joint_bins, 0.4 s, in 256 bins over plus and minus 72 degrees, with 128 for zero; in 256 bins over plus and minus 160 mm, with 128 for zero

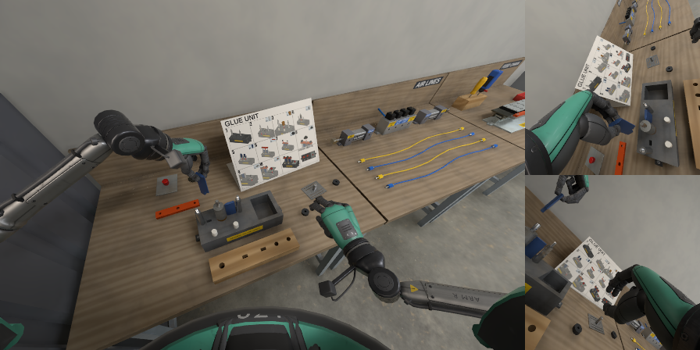R joints 20 74 -79 131 -66 -54 109, 365 -168 184, 70 11 -71, 65 31 69, 19, tips 15 30 124, 24 64 125, 6 64 125, -10 40 66, -22 39 59. L joints 32 54 -34 123 55 -72 15, 439 157 277, 2 0 -100, -83 55 -1, 3, tips 15 -36 124, 23 -54 126, 6 -55 125, -10 -43 56, -22 -42 51. Torso joints 419. Base. Head -2 47. Camera 82 -3 658, 68 -2 -74, -3 -100 0

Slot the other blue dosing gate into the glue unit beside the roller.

128 128 128 128 128 128 128 52 128 128 128 128 128 128 128 128 128 128 128 128 128 128 128 121 125 125 130 101 123 160 0 128 128 128 128 128 128 128 128 128 128 128 128 128 128 128 128 128 128 128 128 128
